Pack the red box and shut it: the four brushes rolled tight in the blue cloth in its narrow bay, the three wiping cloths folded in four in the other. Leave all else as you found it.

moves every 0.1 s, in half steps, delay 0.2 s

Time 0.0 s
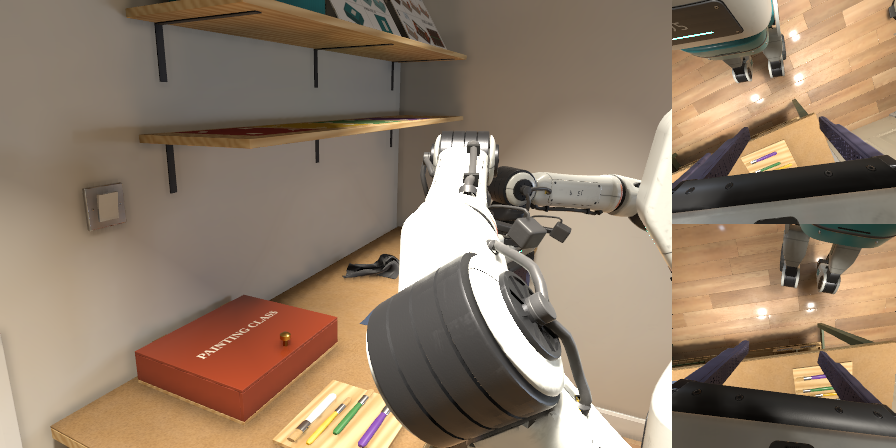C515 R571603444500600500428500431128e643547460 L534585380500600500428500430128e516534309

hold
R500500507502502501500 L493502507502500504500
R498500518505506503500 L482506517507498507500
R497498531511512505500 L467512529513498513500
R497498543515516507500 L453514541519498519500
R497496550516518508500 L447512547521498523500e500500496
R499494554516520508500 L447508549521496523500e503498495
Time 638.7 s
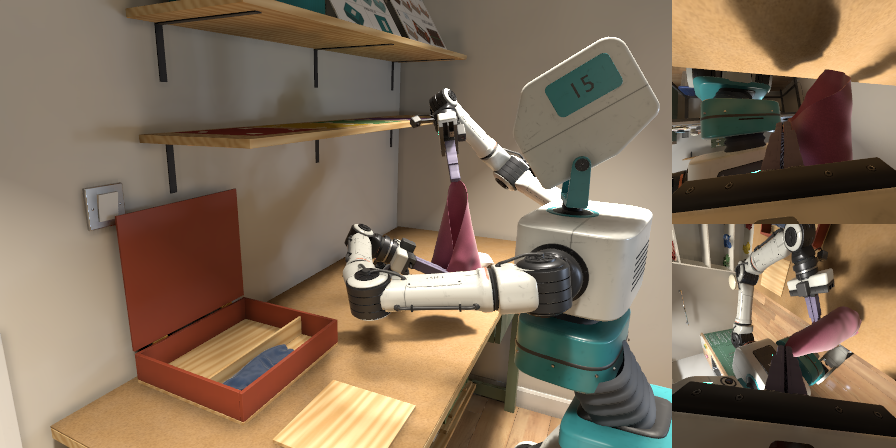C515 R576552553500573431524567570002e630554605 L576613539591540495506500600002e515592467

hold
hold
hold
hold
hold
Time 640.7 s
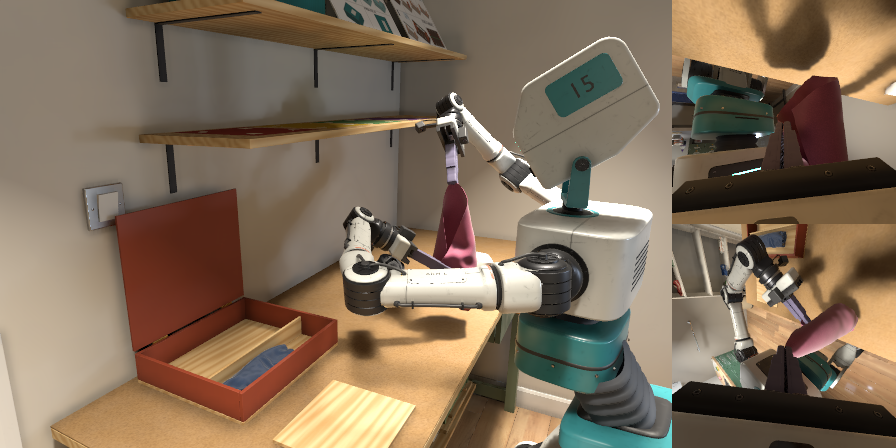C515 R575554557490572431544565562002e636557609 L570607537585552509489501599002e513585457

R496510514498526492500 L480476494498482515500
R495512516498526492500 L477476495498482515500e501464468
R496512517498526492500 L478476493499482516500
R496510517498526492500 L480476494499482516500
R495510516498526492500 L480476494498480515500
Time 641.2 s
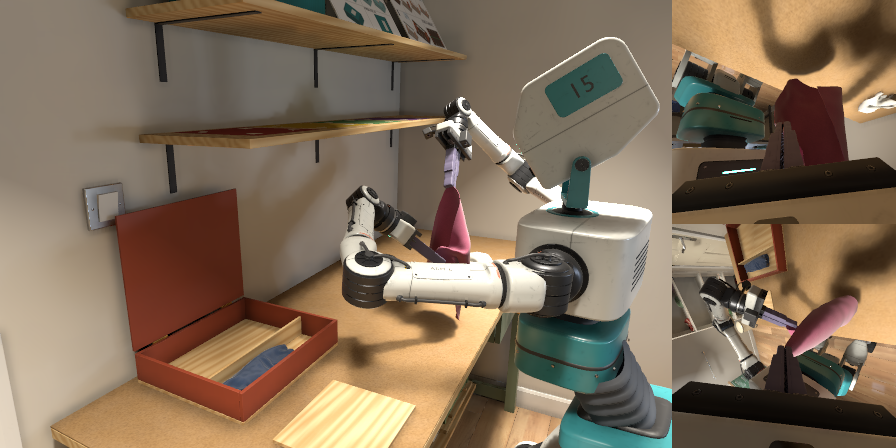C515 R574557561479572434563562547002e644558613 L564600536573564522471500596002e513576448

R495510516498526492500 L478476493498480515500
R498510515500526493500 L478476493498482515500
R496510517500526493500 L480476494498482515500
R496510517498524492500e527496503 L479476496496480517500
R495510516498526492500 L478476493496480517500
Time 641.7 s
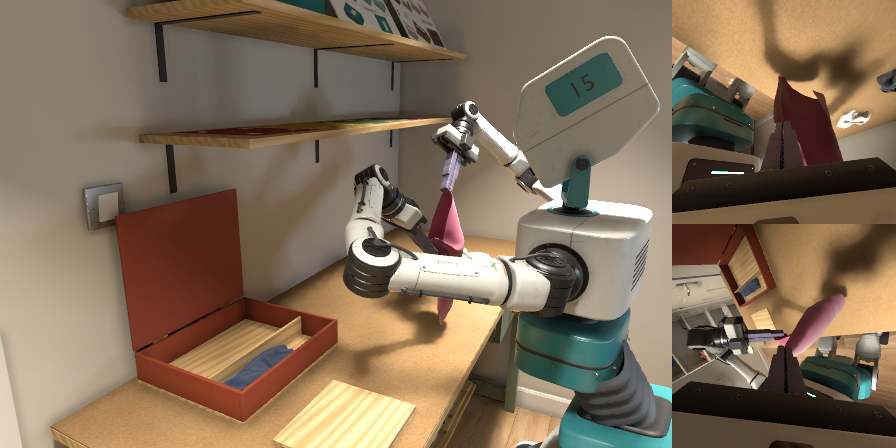C515 R572560566468573439577557528002e651559615 L558593534558574533454496589002e514568441

R496510514498526492500 L478476493498482515500
R496510514498526492500 L478476493499482516500
R496510517497526493500 L480476494499480516500
R496510517498526492500 L480476494498480515500e510468488
R496510517498526492500 L479476496498482515500
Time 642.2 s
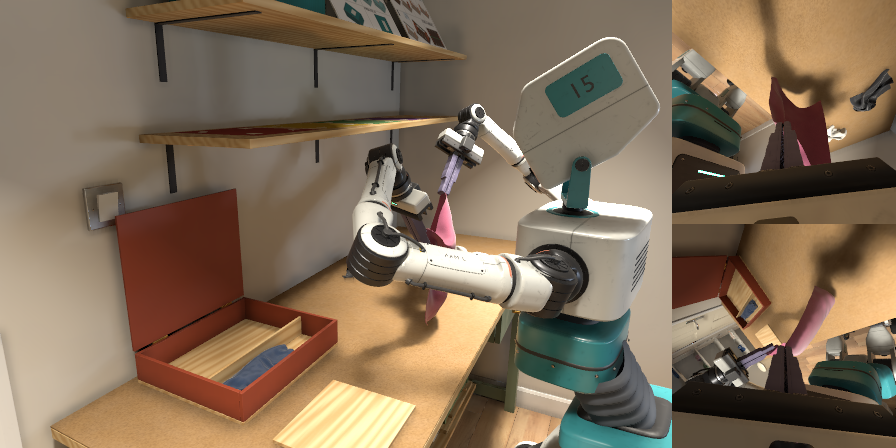C515 R571563570460574447585551507002e657559616 L552587532539583541440489579002e516562437

R495512516498526492500 L478478493498482515500
R496512517498526492500 L478478493498480515500
R496510514498526492500 L480474494498480515500
R496510514498526492500 L480474494498482515500
R496510517500524493500 L477476495499482516500
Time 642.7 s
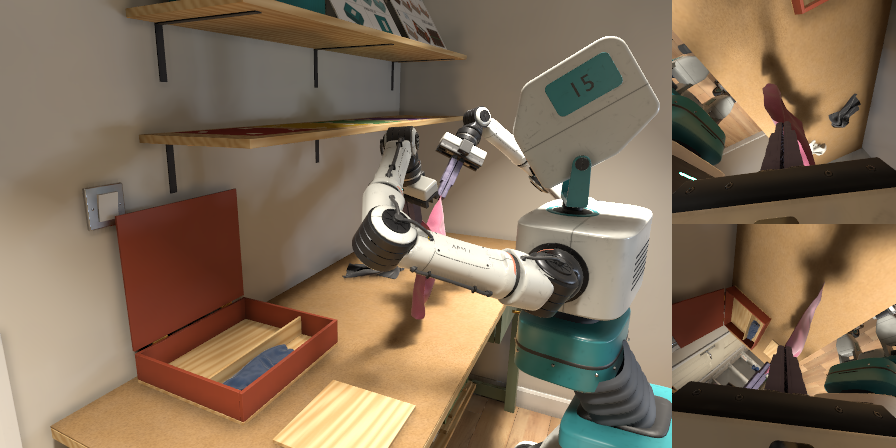C515 R570566575454577456588545485002e662558616 L547580531519588545428481567002e518554435

R496510517498524492500 L477478495498480518500
R495510516498526492500e509488496 L480476494496480517500
R496510514498526492500 L480476494498482515500
R497508512499520494500 L483482494500486512500
R497508508500514496500 L489488495499488509500
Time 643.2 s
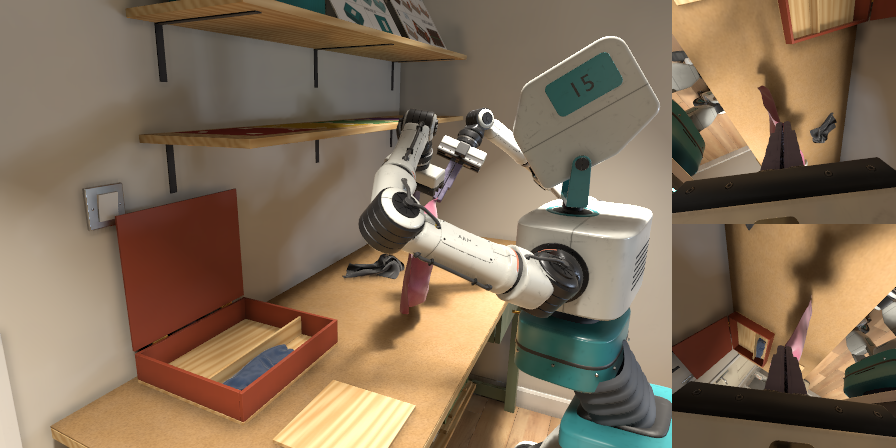C515 R569569579450580466585537463002e664556616 L541573529497590544421471554002e521547436

R500504504499508497500 L496494500
hold
hold
hold
hold
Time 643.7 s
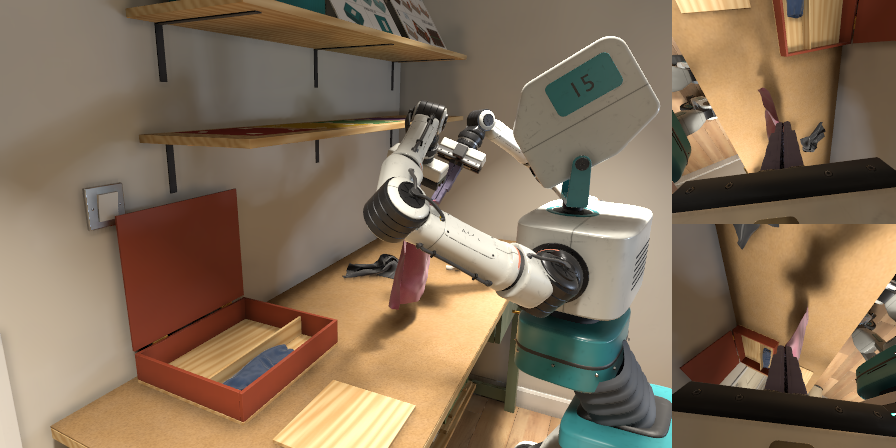C515 R569570581449581471581534453002e665555615 L538570528487590543419466547002e523544437

hold
hold
L498498499
hold
L500500500
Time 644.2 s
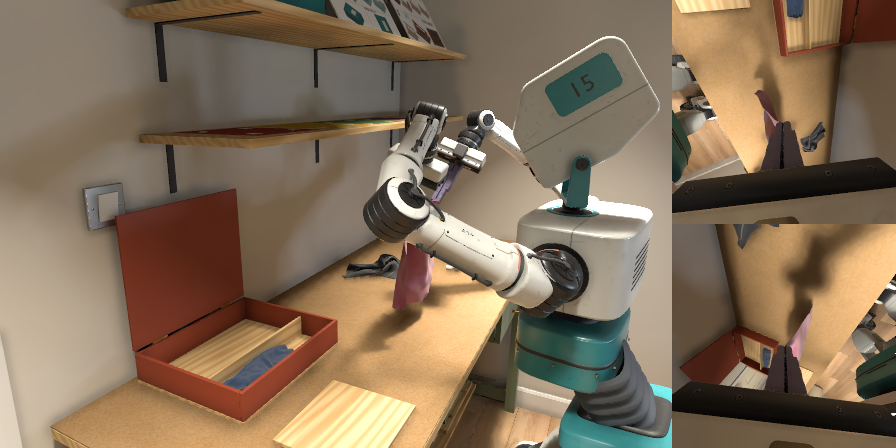C515 R569570581449581471581534453002e665555615 L538571528488590543419466547002e523544437

hold
hold
hold
hold
hold
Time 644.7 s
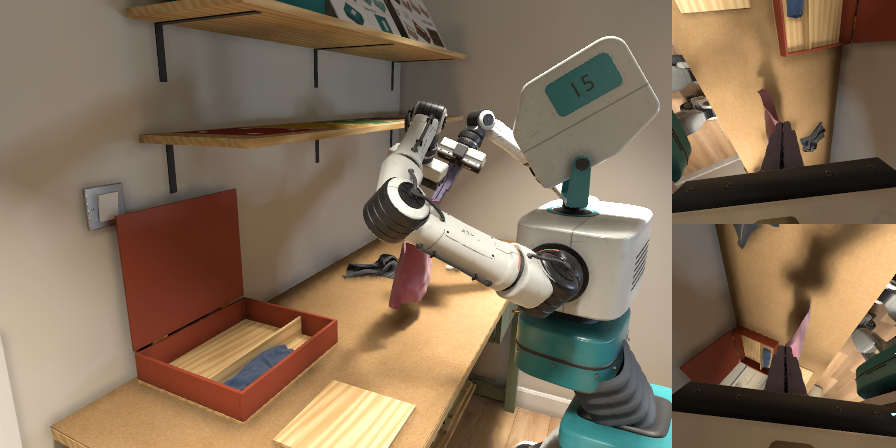C515 R569570581449581471581534453002e665555615 L538570528488590543419466547002e523544437

hold
hold
hold
hold
hold
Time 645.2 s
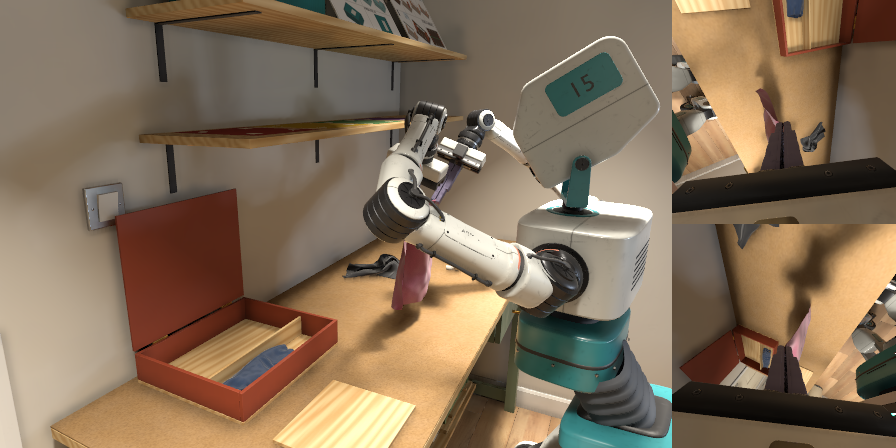C515 R569570581449581471581534453002e665555615 L538570528488590543419466547002e523544437

hold
hold
hold
hold
hold
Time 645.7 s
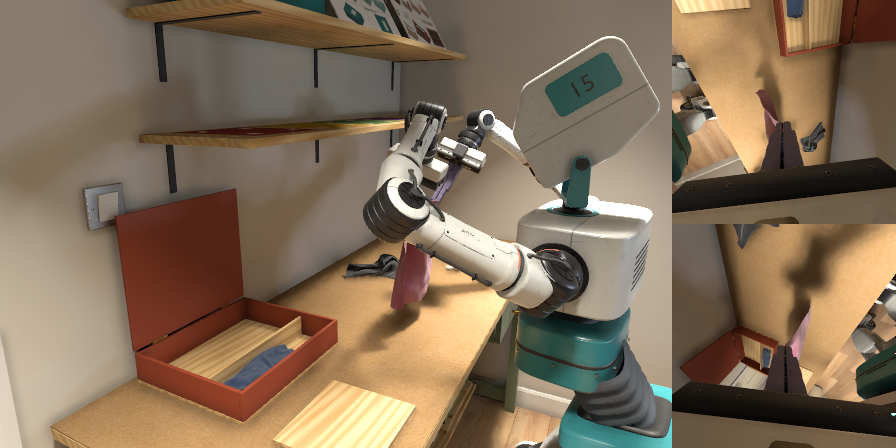C515 R569570581449581471581534453002e665555615 L538570528488590543419466547002e523544437

hold
hold
R503502499 L501502498499500502500
R506504499498500499500 L505504496496498502500
R507508497496500500500 L506508494494498501500
R508512498496498500500 L507510493492498502500
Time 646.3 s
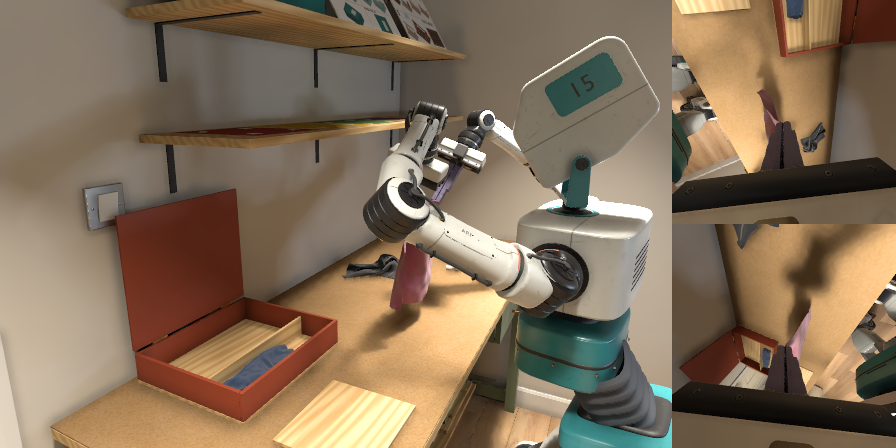C515 R569571580449581471581534453002e665556615 L538571528487590542419466548002e523544437

R511512498496498500500 L508512491490496501500e506488509
R512510496494498498500 L510512492490496501500e508486510
R510510495494498498500 L510512492492498502500
R509512496496500500500 L507510493492498502500
R511512498494500501500 L507512493490496501500
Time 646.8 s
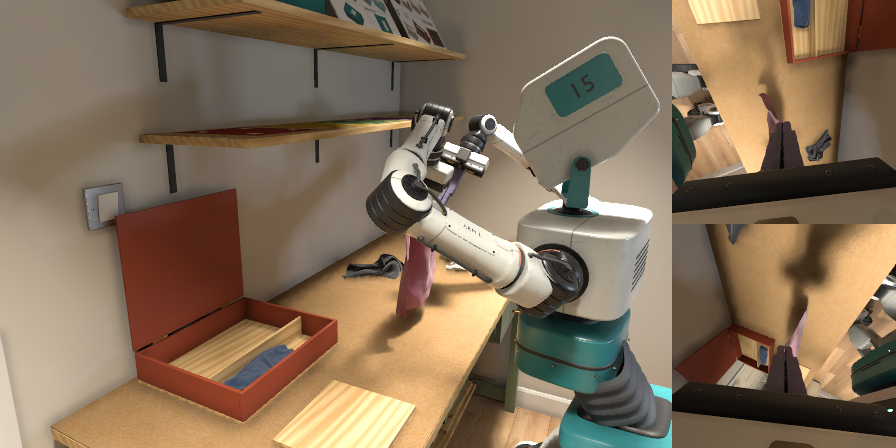C515 R572574580450580467582531452002e667558616 L541574526485593535418469548002e524541439

R511512498493498500500 L510512492490496501500
R511512498494498498500 L510510492491498504500
R510510495496498500500 L507510493491498504500
R509508496 L506510494493498500500
R506506499497500498500 L505506496496498500500
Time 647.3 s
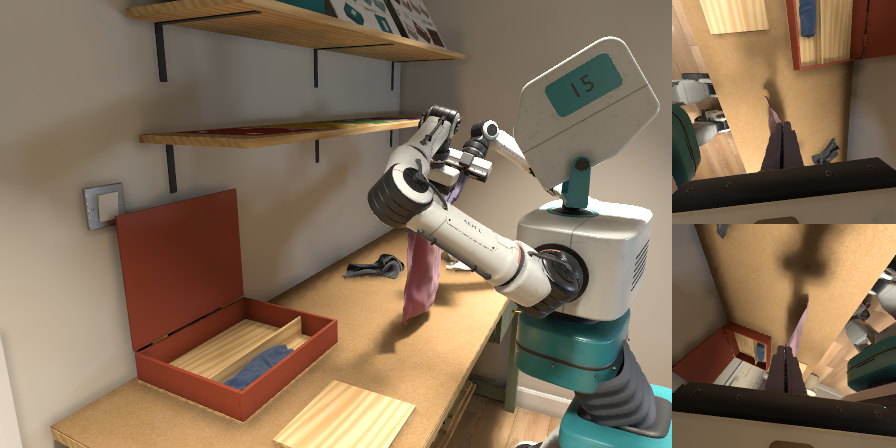C515 R575577579451578462583529452002e671562617 L543577524482595526418471549002e525539442

R503504499 L502504497
hold
hold
hold
hold
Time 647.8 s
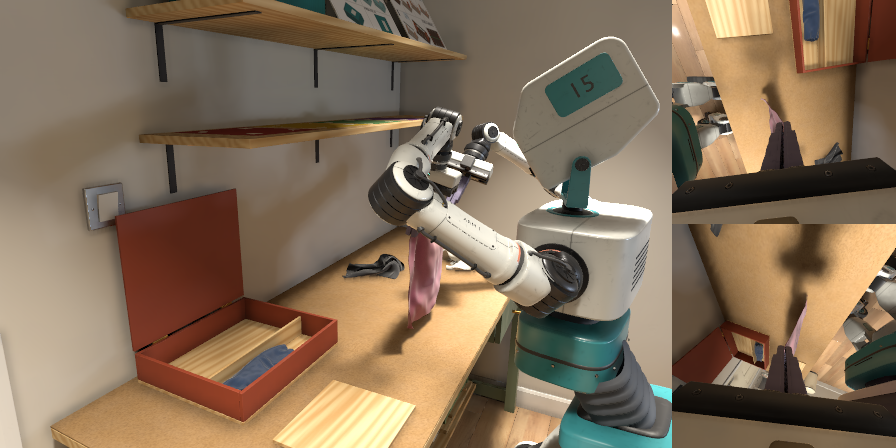C515 R576578578452578461583527451002e672563617 L544578523481596523417472548002e525538444

hold
hold
hold
hold
hold
hold
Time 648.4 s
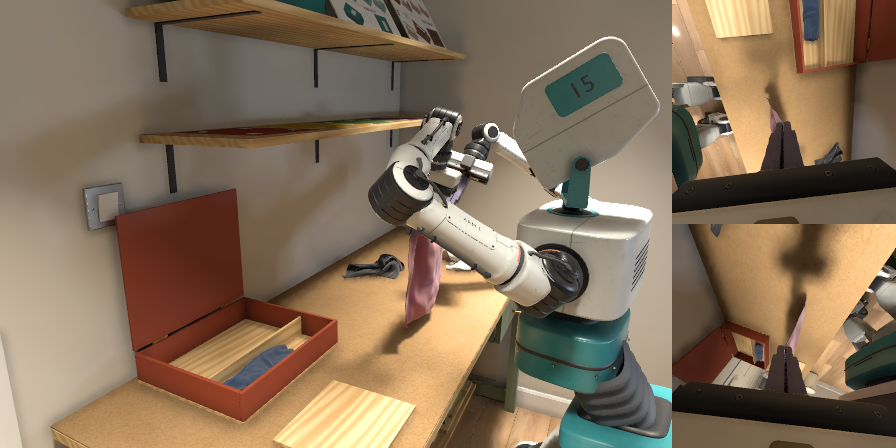C515 R576578578452578461583527451002e672563617 L544578523481596523417472548002e525538444

hold
hold
hold
R508500495 L508500495
R515500491502500501500 L515500491
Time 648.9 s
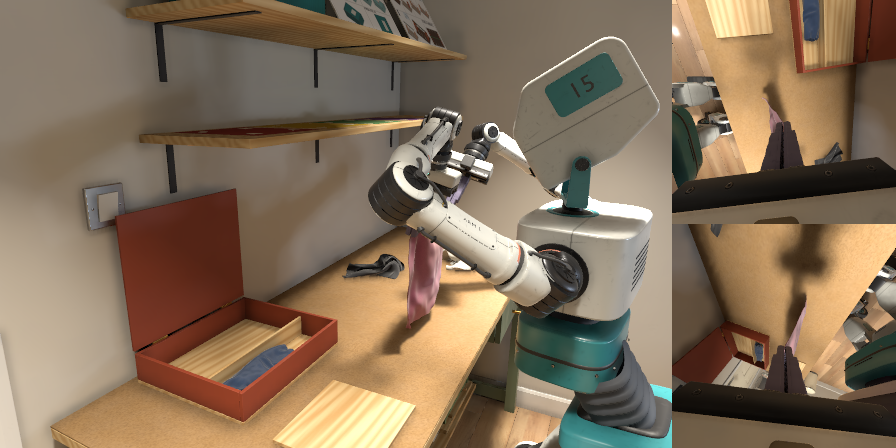C515 R576578578451578461583527451002e672563617 L544578523481596523417472548002e525538444

R522498488 L525498487
R529498485e525498497 L529498485
R532500483501500498500e527494496 L531500482
R532500483 L532500480
R533502481501500498500 L533500481
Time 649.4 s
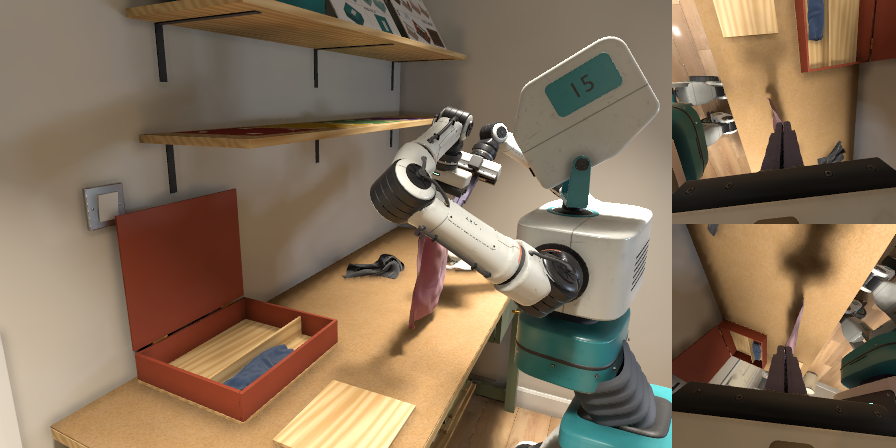C515 R581578575451578462583528451002e676563617 L549578520481595523417472548002e526537443

R532502483501500498500 L532500483498500499500
R530500483 L530502483e510488495
R523504486501500498500 L523506486
R508514495 L505514496499500497500
R489522507499500497500 L487522509
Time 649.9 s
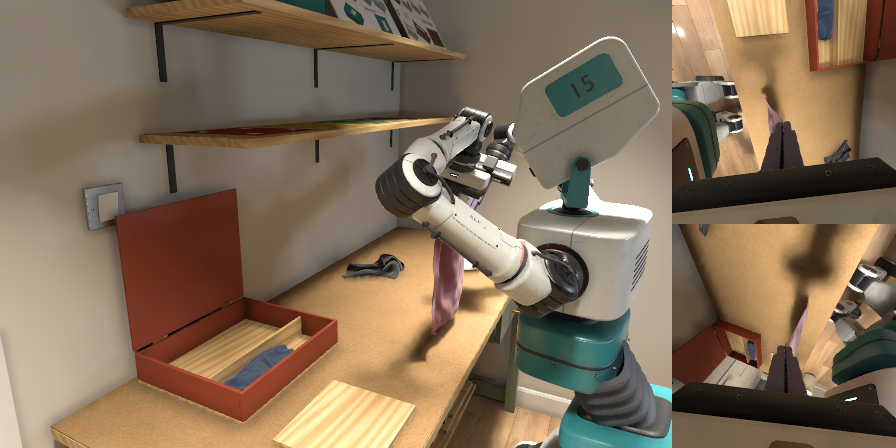C515 R589578570451579463583528452002e683564616 L557578515481596523417472549002e528535441

R478528512498500496500 L478528512498500496500
R478528512498500496500 L478528512
R480526513499500497500 L478526512499500497500
R478526512 L478526512
R475526513498500499500 L477524514
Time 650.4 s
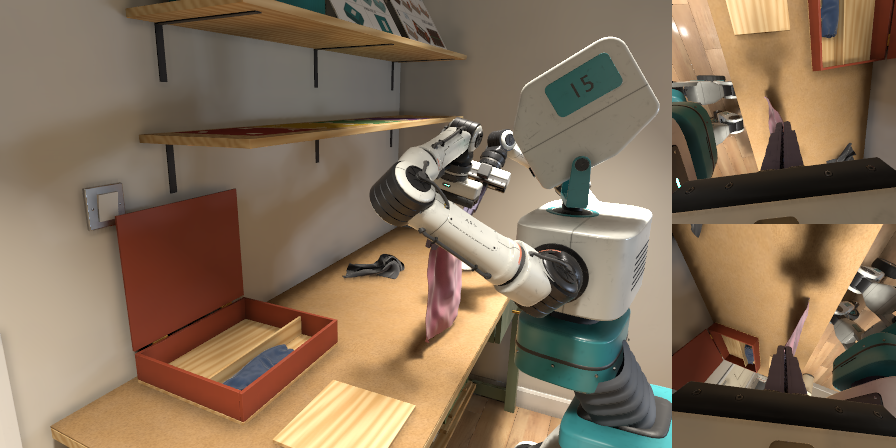C515 R586584572454580462584525452002e682565617 L554585517484596521416475549002e526538441

R476524516 L477522514498500499500
R476522516 L474522514
R474522514501502498500 L474522514
R475522513499502497500 L474522514501500498500e494510501
R476522516 L474522514
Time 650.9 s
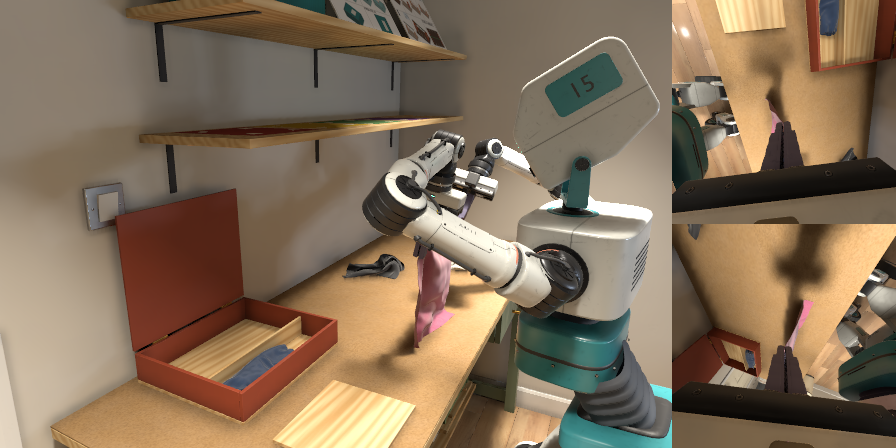C515 R580591576455580461584524452002e678568618 L547591521485597520416477549002e523543443

R476522516 L476522516498500499500
R474522514498500499500e483500501 L477522514
R474522514 L475522513499500497500
R474520514501500498500 L474522514
R477522514499502497500 L474522514
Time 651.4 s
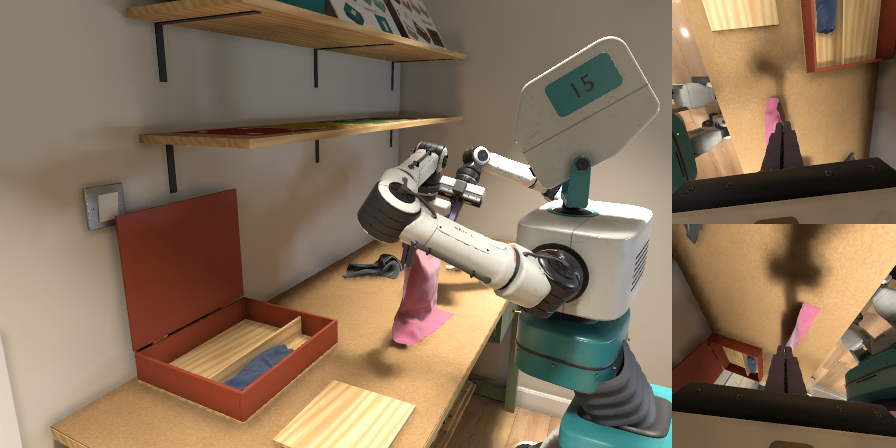C515 R573597580456581460584522451002e673569618 L541597525487597519416478550002e521546444

R477522514 L476522516498498499500
R476522516499500497500 L477522514
R474522514499500497500 L475520513499500497500
R474522514499500497500 L475522513
R475524513499500497500 L474522514499500497500
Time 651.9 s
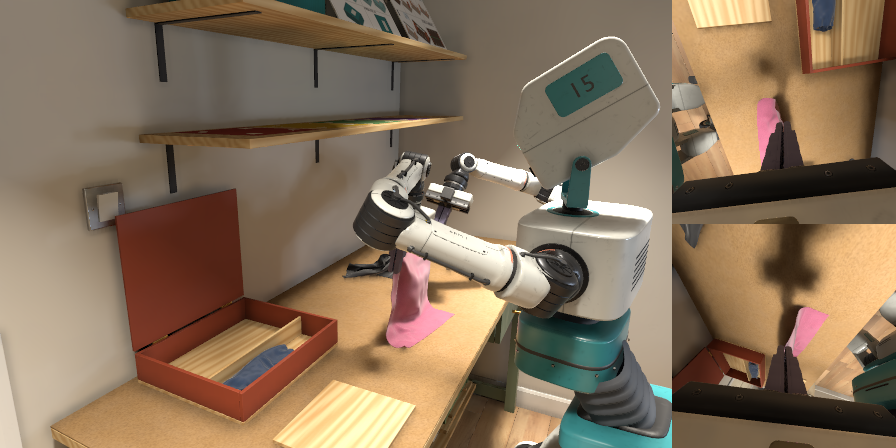C515 R566603584458581460585519451002e667570619 L534603529488598518415481549002e519550446

R476524516498500496500 L476522516498500496500
R474522514 L476522516e498506511
R475522513498502499500 L477522514499500497500
R477520514498502499500 L476520511
R481516512499500497500e481498497 L479516510498500499500
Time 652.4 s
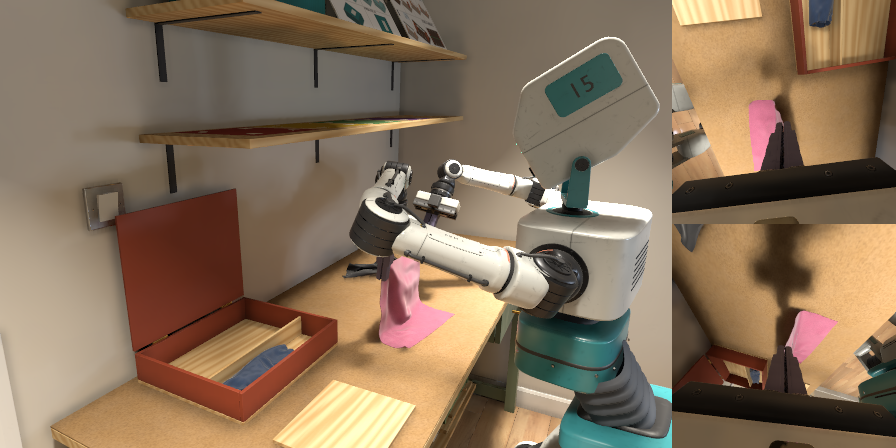C515 R559610588460582458585516451002e659572619 L527610533492598517415484550002e517553448

R486514508 L485512509498500499500
hold
L499502502
hold
hold
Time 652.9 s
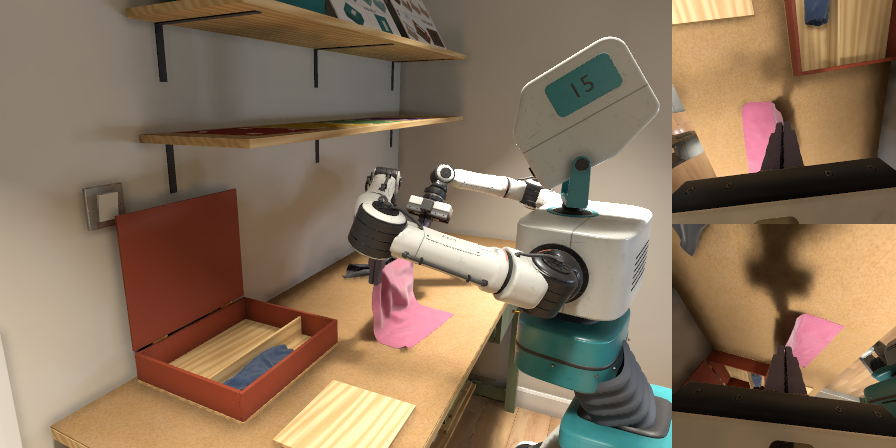C515 R556613590462582458586515450002e655573618 L523613535493598516415486550002e517555450

hold
hold
R499506497498502499500 L497504501
R500512493498506499500 L492510502500502500500
R500520488500508500500 L486518503500506500500
R501522487500510500500 L483522504501506498500
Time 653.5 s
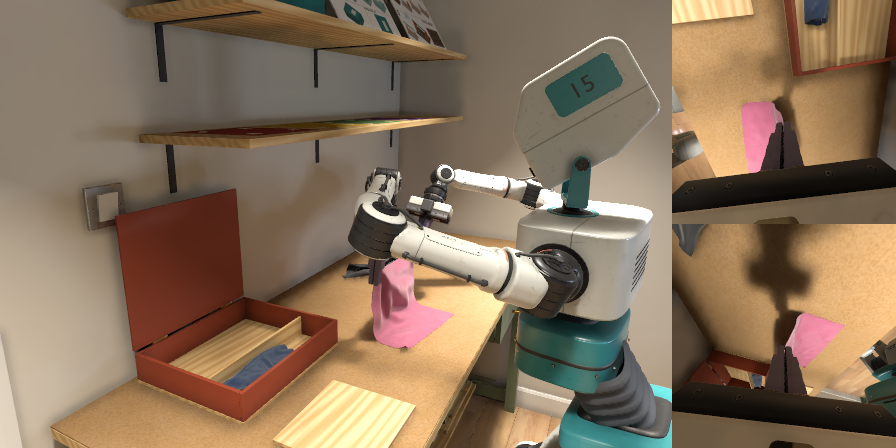C515 R555614590461582458585514449002e655573618 L523613535493598516415486550002e517556451

R507522485500510500500 L481524504501506498500
R511520483500508500500 L481522504500506500500
R515518484501506503500 L482522505500506500500
R520516484502504504500 L486522503500506500500
R520514484502504504500 L498520496501506503500
